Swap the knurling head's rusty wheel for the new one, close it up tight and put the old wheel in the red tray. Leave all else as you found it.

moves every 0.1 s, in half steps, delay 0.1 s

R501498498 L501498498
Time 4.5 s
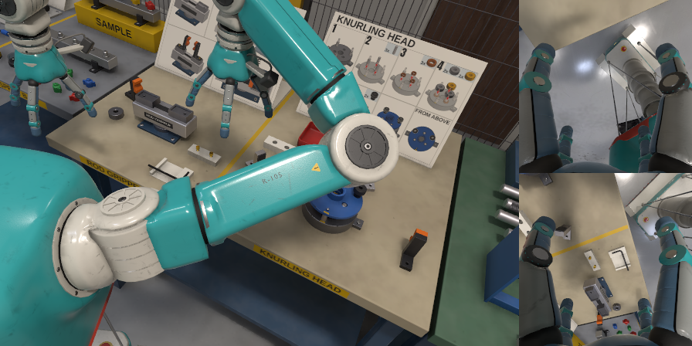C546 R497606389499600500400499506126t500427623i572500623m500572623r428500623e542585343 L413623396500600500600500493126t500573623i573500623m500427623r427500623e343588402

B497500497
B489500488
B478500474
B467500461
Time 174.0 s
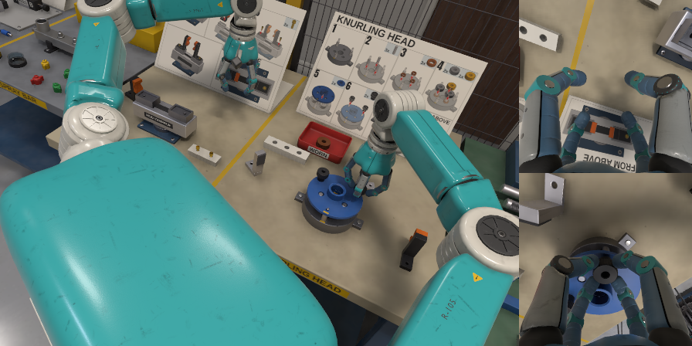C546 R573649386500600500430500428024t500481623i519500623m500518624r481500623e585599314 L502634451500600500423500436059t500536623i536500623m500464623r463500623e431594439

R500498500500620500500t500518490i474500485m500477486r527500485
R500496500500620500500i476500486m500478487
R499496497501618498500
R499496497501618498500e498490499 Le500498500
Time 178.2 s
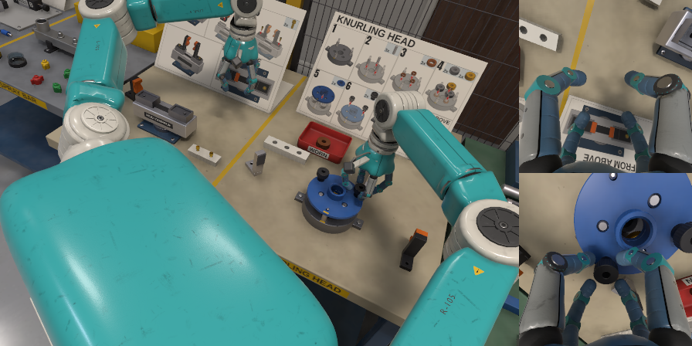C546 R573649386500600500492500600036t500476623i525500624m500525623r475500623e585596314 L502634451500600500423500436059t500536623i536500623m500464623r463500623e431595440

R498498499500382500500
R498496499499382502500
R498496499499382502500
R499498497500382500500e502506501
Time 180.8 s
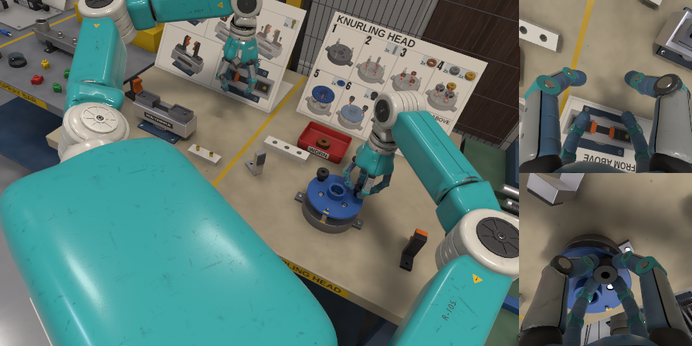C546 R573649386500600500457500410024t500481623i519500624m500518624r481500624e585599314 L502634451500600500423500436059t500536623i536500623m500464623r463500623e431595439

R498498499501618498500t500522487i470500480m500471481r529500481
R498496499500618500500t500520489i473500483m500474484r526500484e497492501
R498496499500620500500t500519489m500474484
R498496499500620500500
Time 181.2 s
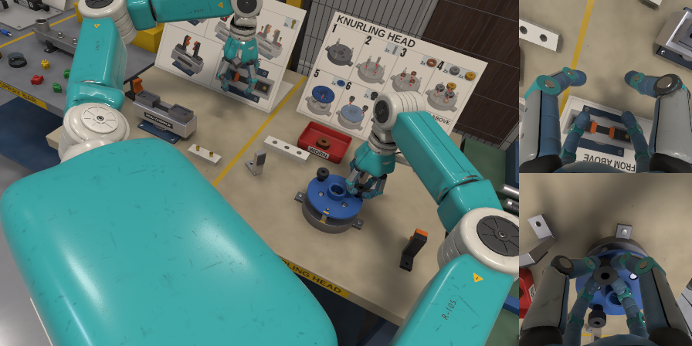C546 R573650386500600500403500477021t500483623i517500623m500517623r483500622e585598314 L502633451500600500423500436059t500536623i536500623m500464623r463500623e431594439

R498496499500618500500e497494501
R498496499498618499500
R498496499499620497500
R498496499501620498500e499490497
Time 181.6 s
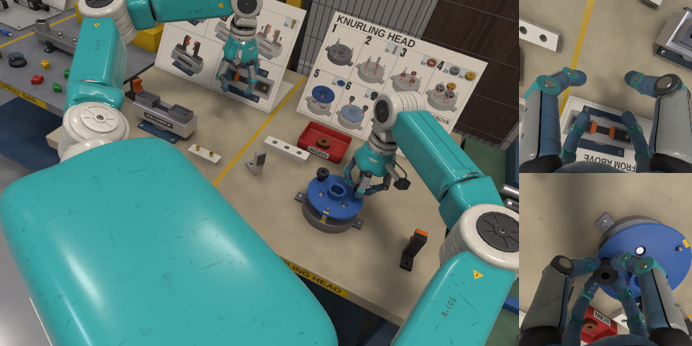C546 R573650386500600499429501570021t500483623i517500623m500517623r483500622e585597315 L502634451500600500423500436059t500536623i536500623m500464623r463500623e431595439

R499496497501618498500t500520488i472500481m500472482r527500483
R498496499500618500500t500519489i473500483m500474484r525500484
R498496499500620500500e498492499
R499496497501620498500
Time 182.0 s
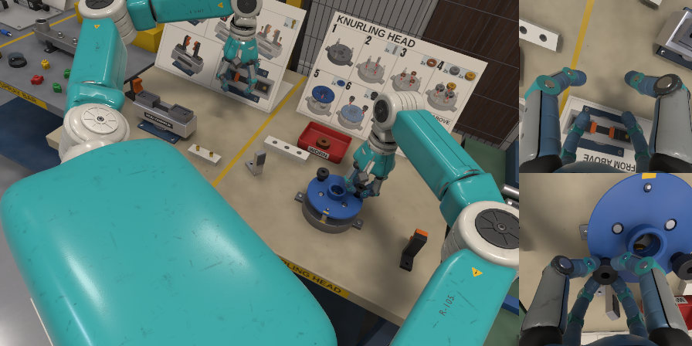C546 R573650386500600499511501599021t500483623i517500623m500517623r483500622e585595314 L502634451500600500423500436059t500536623i536500623m500464623r463500623e431595439

R498496499501618498500
R499496497500618500500t500520488i472499482m500472482r527499483e498488499
R499496497500620500500t500519489i473499483m500474484r525499484
R498496499501620498500i473499483
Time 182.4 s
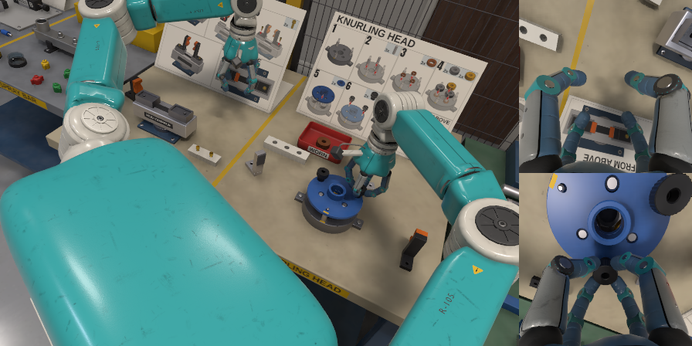C546 R573650386500600500578500563021t500483623i517500623m500517623r483500622e584593314 L502634451500600500423500436059t500536623i536500623m500464623r463500623e431595439

R499496497501620498500t500521487i470499480m500471480r529499481e497490501
R499496497500618500500t500524485i467499477m500468477r531499478
R499496497500612500500t500526483i465499473m500465474r534499475
R499496497500606500500e494484504
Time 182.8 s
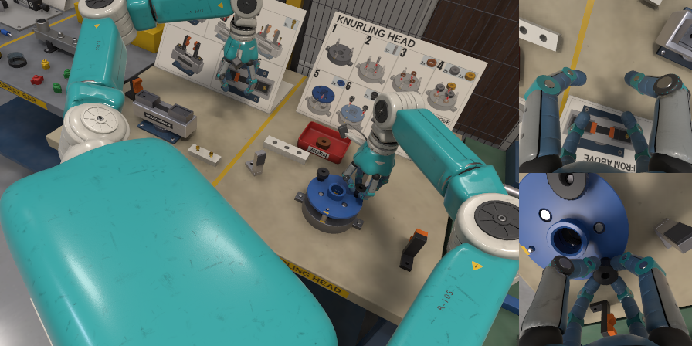C546 R573650386500600500598500481020t500484622i516500623m500517623r483500622e584591314 L502634451500600500423500436059t500536623i536500623m500464623r463500623e431595439

R499496497500594500500m500465473r534499474
R497496497498578499500
R499496497498548499500
R499496497
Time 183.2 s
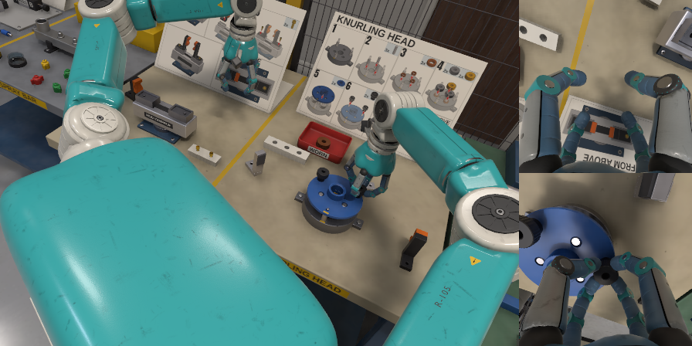C546 R573650387500600499568500426020t500484622i516500623m500518623r483500622e582589315 L502634452500600500423500436059t500536623i536500623m500464623r463500623e431595439

hold
hold
R498494495t500513493i480500489m500479489r520500489
R498490495t500501500i499500500m500499500r501500500
R498468495t500499500i501500500m500501500r499500500
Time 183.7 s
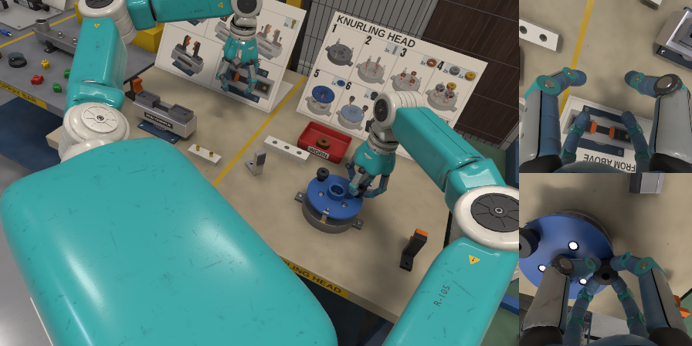C546 R573649386500600499567499425022t500483623i517500623m500518623r482500623e582589314 L502634452500600500423500436059t500536623i536500623m500464623r463500623e431595439

R500446491t500498500i502500500m500502500r498500500
R513434466t500497499i502500499m500503499r496500500
R527442438500498500500t500488500i511500500m500511500r488500500
R541460416500496500500t500481500i519500500m500519500r481500500
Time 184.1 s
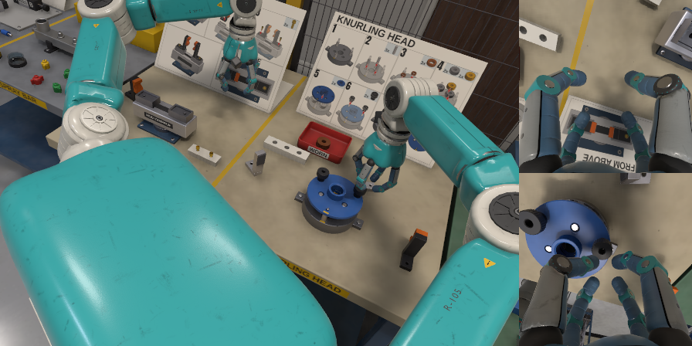C546 R577637377500600500567500425035t500476623i523500623m500524623r476500623e587582307 L502634451500600500423500436059t500536623i536500623m500464623r463500623e431595439

R546480400500496500500t500475500i526500500m500525500r475500500e557472405
R546488396500496500500t500476500i525500500m500524500r476500500
R545488397500494500500m500517500r483500500
R545490402t500492500
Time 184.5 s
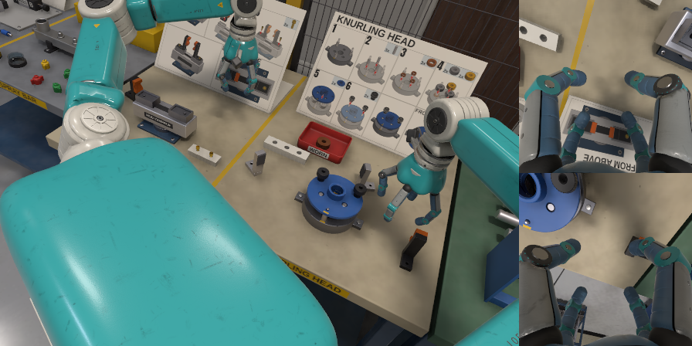C546 R587635358500600500569500428083t500451623i547500623m500548623r452500623e599578285 L502634451500600500423500436059t500536623i536500623m500464623r463500623e431595439

R542490409497496501500
R531490429i502500500
R519492452500498500500
R509494475
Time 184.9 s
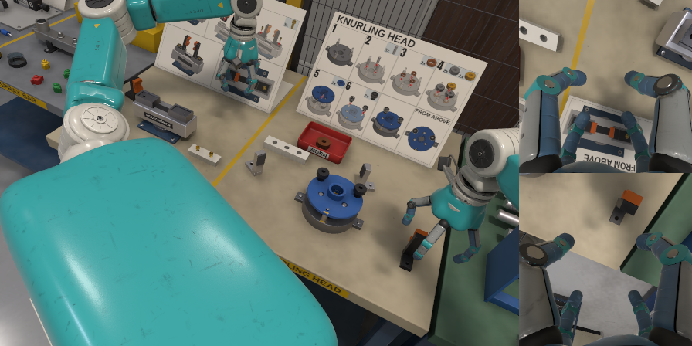C546 R594633342500600500570500429089t500448623i551500623m500551623r449500623e603578270 L502634451500600500423500436059t500536623i536500623m500464623r463500623e431595439

hold
hold
hold
hold
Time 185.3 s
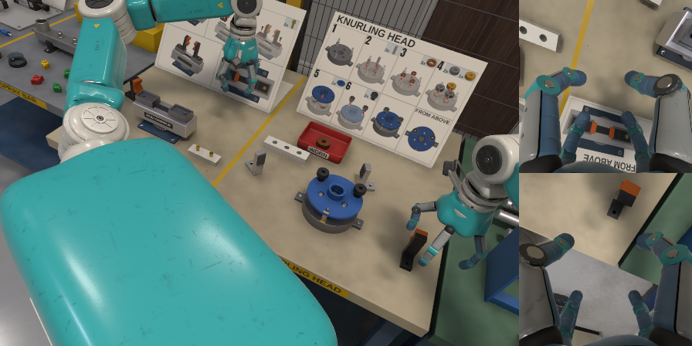C546 R595633341500600500571500429090t500448623i551500623m500551623r449500623e603578269 L502634451500600500423500436059t500536623i536500623m500464623r463500623e431595439

hold
hold
hold
hold
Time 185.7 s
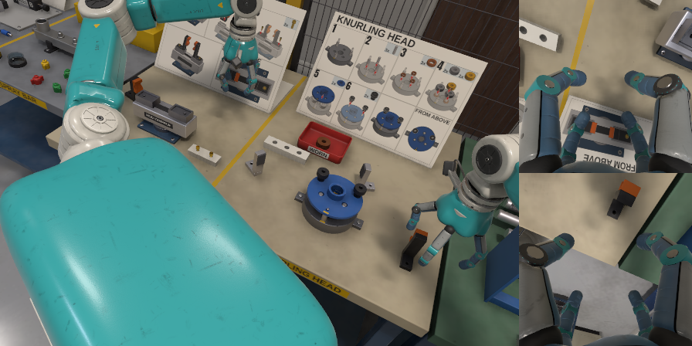C546 R595633341500600500571500429090t500448623i551500623m500551623r449500623e603578269 L502634451500600500423500436059t500536623i536500623m500464623r463500623e431595439

hold
hold
hold
hold
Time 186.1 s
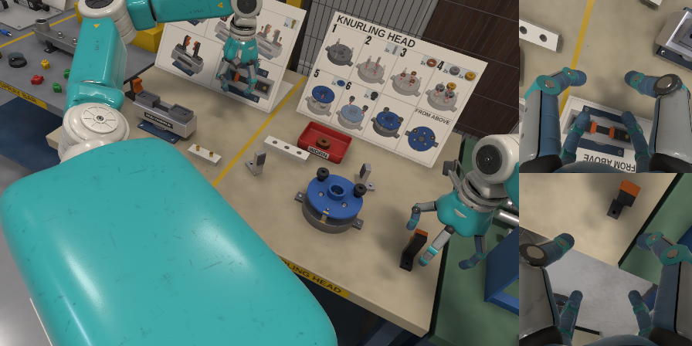C546 R595633341500600500571500429090t500448623i551500623m500551623r449500623e603578269 L502634451500600500423500436059t500536623i536500623m500464623r463500623e431595439

done
